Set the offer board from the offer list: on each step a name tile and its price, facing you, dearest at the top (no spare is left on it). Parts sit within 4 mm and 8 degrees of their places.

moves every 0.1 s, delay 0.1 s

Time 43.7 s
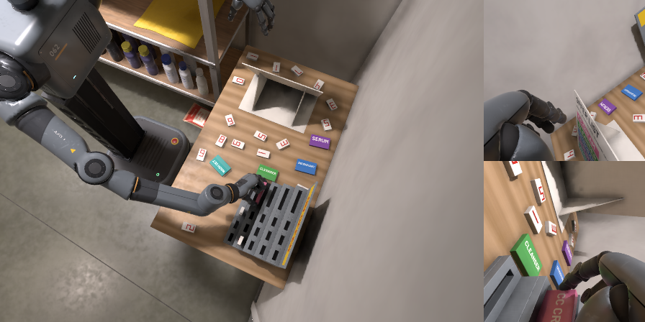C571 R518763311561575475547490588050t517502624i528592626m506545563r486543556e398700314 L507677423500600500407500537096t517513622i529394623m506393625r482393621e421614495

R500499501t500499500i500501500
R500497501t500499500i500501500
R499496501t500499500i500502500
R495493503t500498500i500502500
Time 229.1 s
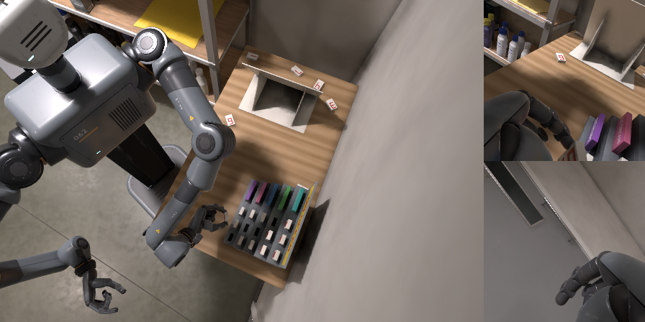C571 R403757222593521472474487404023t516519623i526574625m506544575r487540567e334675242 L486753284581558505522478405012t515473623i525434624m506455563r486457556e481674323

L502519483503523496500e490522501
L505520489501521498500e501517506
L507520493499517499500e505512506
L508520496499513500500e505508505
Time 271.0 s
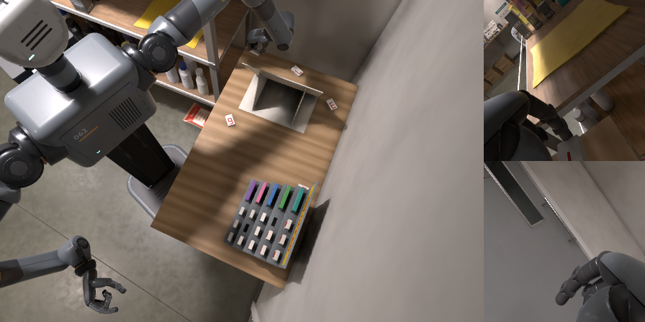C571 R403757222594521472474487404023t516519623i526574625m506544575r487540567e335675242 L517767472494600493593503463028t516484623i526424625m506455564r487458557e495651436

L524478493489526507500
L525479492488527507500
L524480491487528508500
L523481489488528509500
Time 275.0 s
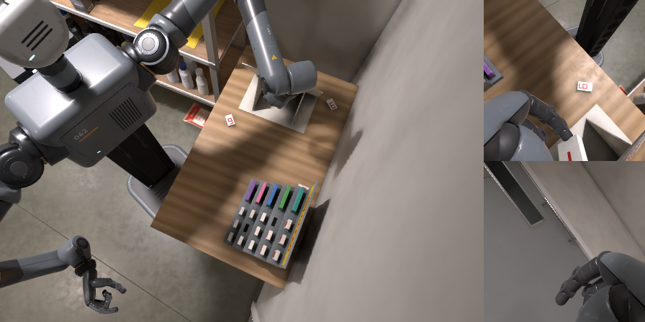C571 R403757222594521472474487404023t516519623i526574625m506544575r487540567e334675242 L529706386520564574553429547028t517484623i526424625m506455563r486457556e492641435

L483530481493526512500
L483532483493526513500
L483533485493526514500
L483535487493525514500
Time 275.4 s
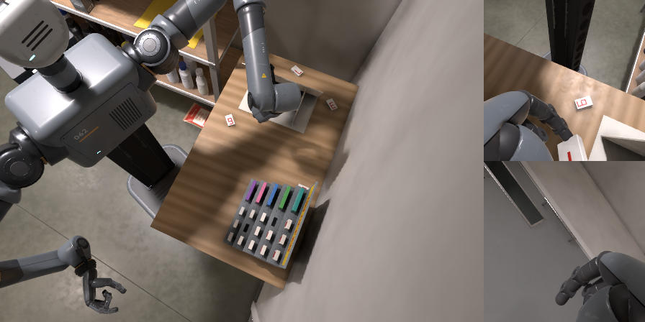C571 R403757222594521472474487404023t516519623i526574625m506544575r487540567e334675242 L523720377533576556580446527028t517484623i526424625m506455563r486457556e496643431

L483537488492524514500e512504487
L483538489492523515500e513506486
L484539490492523515500e514509485
L483542492492522516500
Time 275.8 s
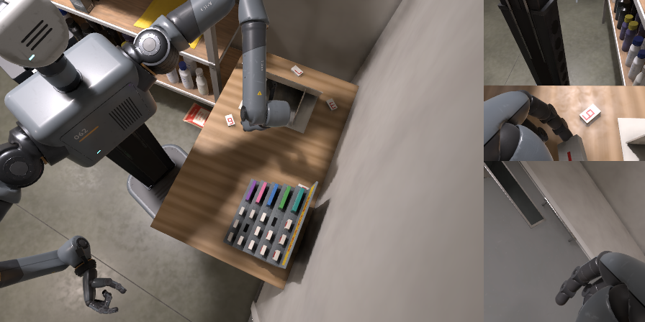C571 R403757222594521472474487404023t516519623i526574625m506544575r487540567e335675242 L515737371531588535594467500028t517484623i526424625m506455563r486457556e502645425

L484542493491521516500
L484542494491520515500
L484542496491519515500
L486539497492517514500
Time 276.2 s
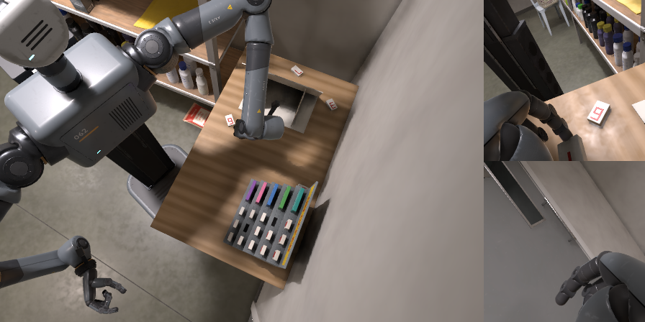C571 R403757222593522472474487404023t516519623i526574625m506544575r487540567e335675242 L508756367517597516595487473028t517484623i526424625m506455563r486457556e508652418

L488536497493516512500
L489532497494513510500
L490530498495511509500e507518484
L493526499496508507500e506514485
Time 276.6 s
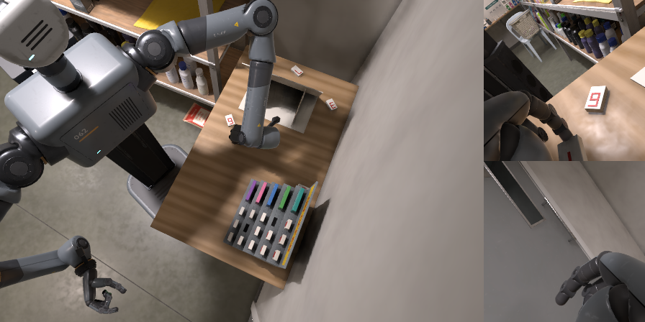C571 R403757222593522472474487404023t516519623i526574625m506544575r487540567e335675242 L502771366502600505588501453028t517484623i526424625m506455563r486457556e512661411

L495521500498505504500e503514489
L497516500499503502500e502511493
L499512500
L500506500
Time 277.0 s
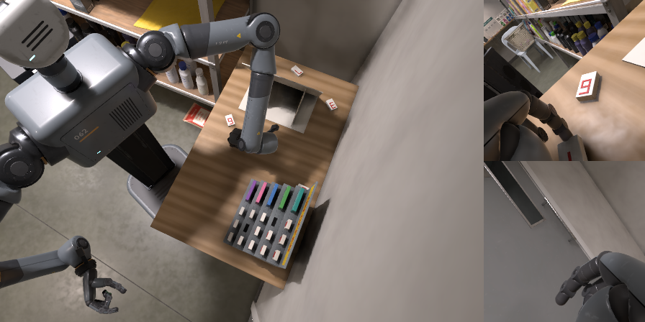C571 R403757222594521472474487404023t516519623i526574625m506544575r487540567e334675242 L500780365496600502584505447028t517484623i526424625m506455563r486457556e514667406

hold
hold
Lt501491499i499509499
L500500501t499500500i500501500
Lt500501500i500499500
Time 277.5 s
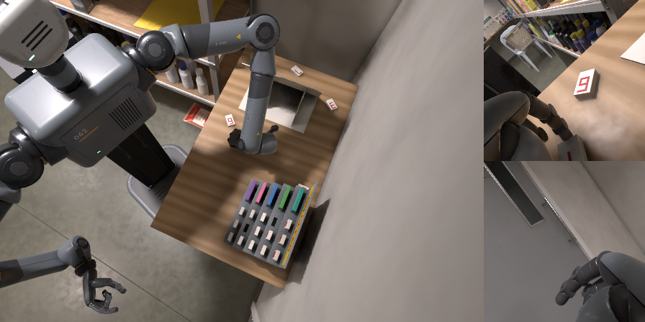C571 R403757222594521472474487404023t516519623i526574625m506544575r487540567e334675242 L500781365497600502584504447028t517484623i526423625m506455563r486457556e514668405

L500499500t500502500i500499500
L500498500t501502500i500498500
L501496500t500503500i500498500
L500490500t500506500i500495500m500501504r500502504
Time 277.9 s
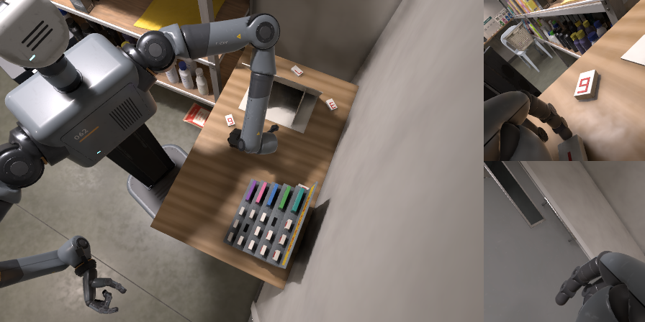C571 R403757222594521472474487404023t516519623i526574625m506544575r487540567e334675242 L500780366496600502585504447032t517486623i526421625m506455563r486457556e514668405

L500484499t500505500m500500506r500501505
L501478497503497499500t500503500m500500506r500501505
L503474494506493498500t501495500i500503500m500500508r500502508
L504479493508486497500t500494500i499505500
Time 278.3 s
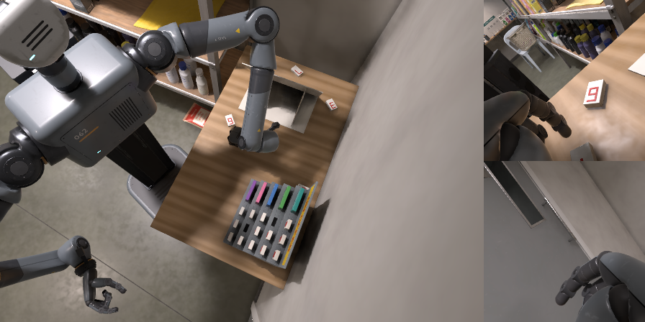C571 R403757222594521472474487404023t516519623i526574625m506544575r487540567e334675242 L501773365497600505586505449039t516491623i527417625m506455569r487458561e514664407

L504486493509480495500
L504492495510475495500t500496500i500505500r500500501
L505496497510472495500i500504500e500494499
L505500499510471495500t500498500e499495502
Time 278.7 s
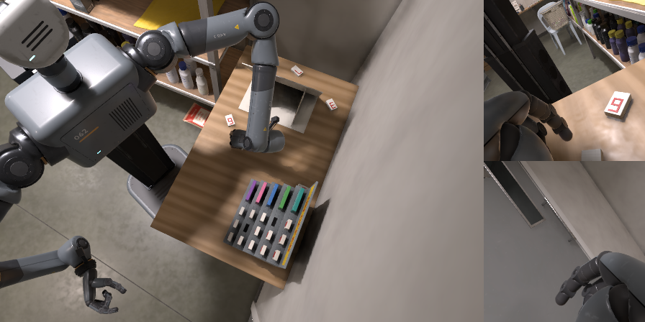C571 R403757222594521472474487404023t516519623i526574625m506544575r487540567e334675242 L502767362501598518598503479029t517485623i526423625m506456575r487460567e513662408

L504501499509471496500i500503500e499499503
L503502499509470497500t500492499i499509498m500500498r500499498
L504503498508470498500t500499500i500502500m500501500r500499500
L504505499508470499500i500498500m500500501r500500501
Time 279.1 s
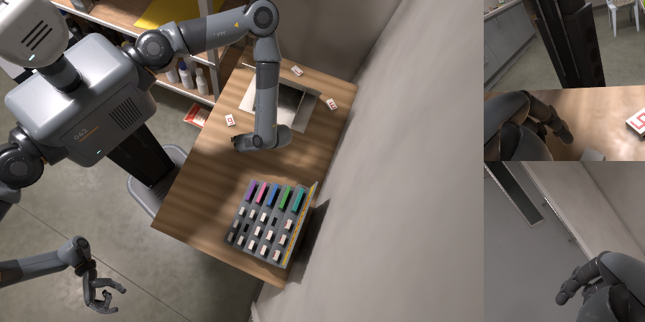C571 R403757222594521472474487404023t516519623i526574625m506544575r487540567e334675242 L504767362496595531597497524021t517480623i526429624m506456574r487459566e513660409

L505505499508471500500
L505505499507473501500
L504505499505474502500
L503505499504477503500e499501503
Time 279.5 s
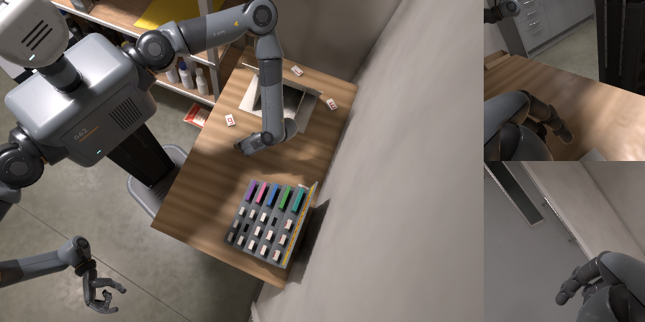C571 R403757222594521472474487404023t516519623i526574625m506544575r487540567e335675242 L505769362480591537579492561025t517482623i526425625m506456575r487460567e512661411

L502505500504480503500e499499502
L503505500503484503500
L502506501502486503500
L501506501501489502500
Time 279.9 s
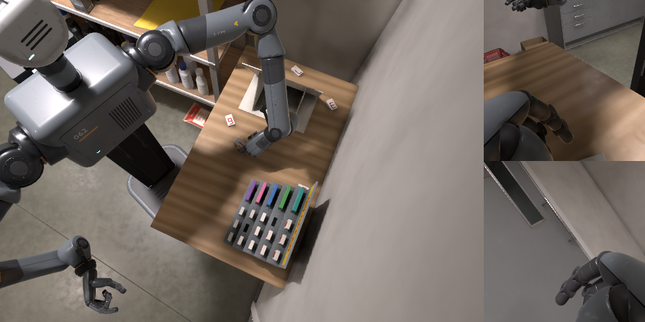C571 R403757222594521472474487404023t516519623i526574625m506544575r487540567e335675242 L506771362466588534559492580025t517482623i526425625m506456575r487460567e512662413

L500506501501492502500
L500504501
L500501500500499500500
hold
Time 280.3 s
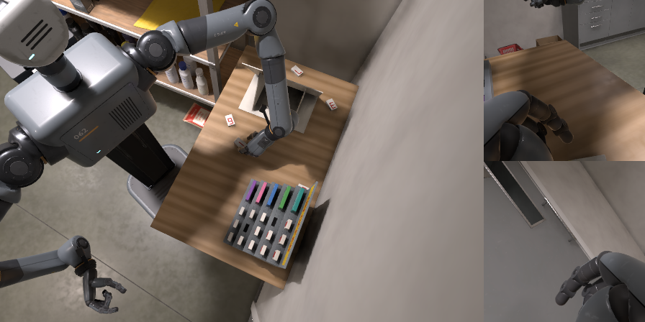C571 R403757222594521472474487404023t516519623i526574625m506544575r487540567e335675242 L506773362461587531551492585025t517482623i526425625m506456575r487460567e512663413

hold
L497508503
L494516505
L494518505
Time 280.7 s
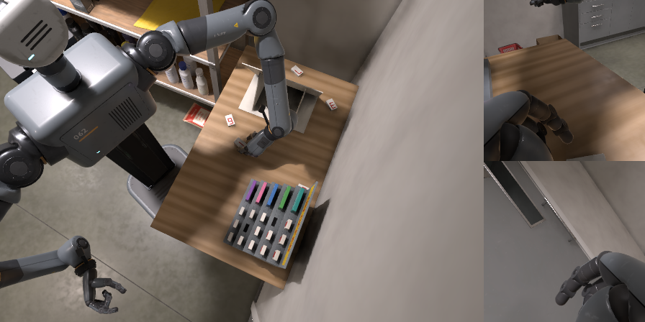C571 R403757222594521472474487404023t516519623i526574625m506544575r487540567e335675242 L505776363461587531551492585025t517482623i526425625m506456575r487460567e512664413

L496515503500499500500
L497510502
L499506501t500497500i500502500
Lt500492500i499508500
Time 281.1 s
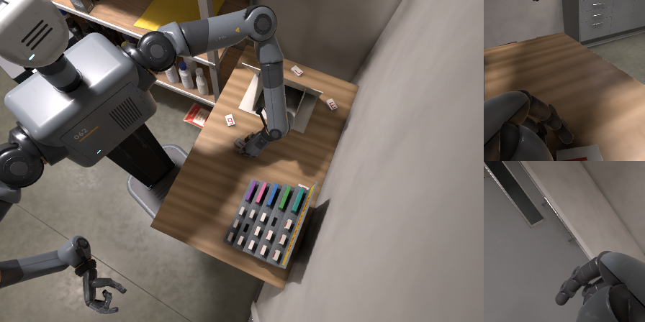C571 R403757222594521472474487404023t516519623i526574625m506544575r487540567e335675242 L504781364461587531551492586025t517482623i526425625m506456575r487460567e512667412

L500501500t500498500i500504500
Lt500492499i499507499m500500498r500500498
Lt501485497i499512497m500500497r500500497
L499497500t501480495i499516495r500500497
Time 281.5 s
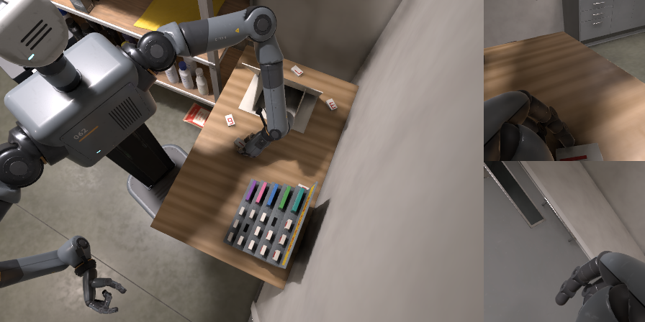C571 R403757222594521472474487404023t516519623i526574625m506544575r487540567e335675242 L504782364461587531550492586017t517478623i525432624m506456574r487460566e512668412

L499493500t501483496m500500497r500500497
L500488500t502487497i499512496m500500497r500500497
L500485500t502493499i499507498m500500497r500500497
L500489500t503494499i500505499m500500497r500500497
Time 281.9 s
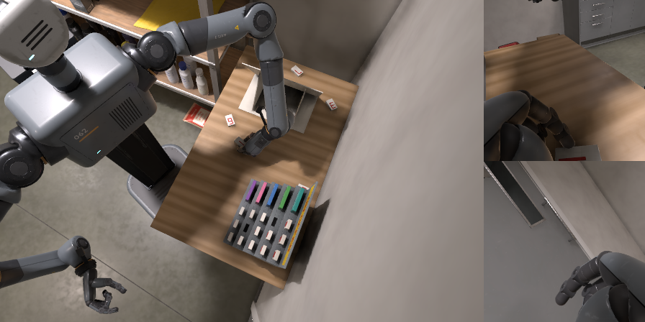C571 R403757222594521472474487404023t516519623i526574625m506544575r487540567e335675242 L503778364461587531551492586013t516474623i525434624m506456570r487460562e511666413

Lm500500497r500500497
Lm500500497
L500500500m500500497r500499497
L500499499
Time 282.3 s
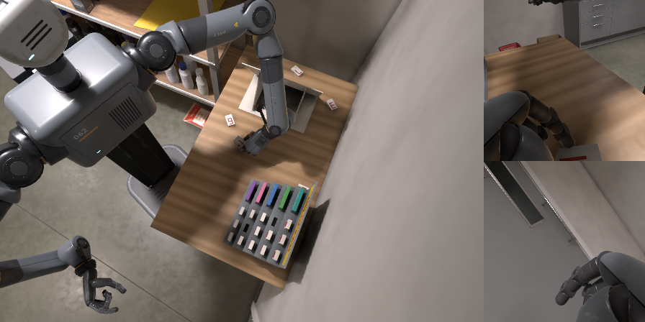C571 R403757222594521472474487404023t516519623i526574625m506544575r487540567e335675242 L504776364461587531550492586014t517475623i525433624m506456567r487460559e511664415

L500492492499500496500m500500497e499491501
L500485484499501492500m500499498r500499499e498483502
L501480475498501488500
L502478467497500485500
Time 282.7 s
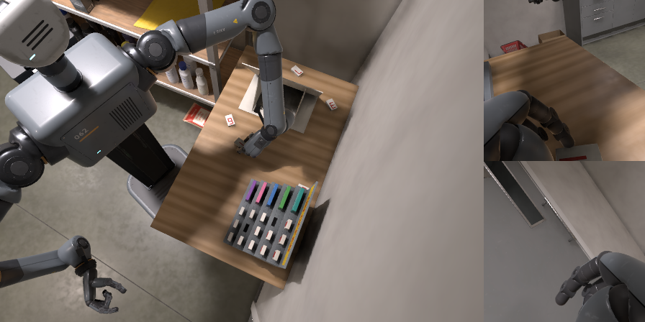C571 R403757222594521472474487404023t516519623i526574625m506544575r487540567e335675242 L504772359468590530550489586014t517475623i525433624m506455564r487458557e511661415

L504476461495500481500
L505475457493500479500
L507474455492500479500t501493499i499507499r500499500
L509473454491499479500t501491498i499509498
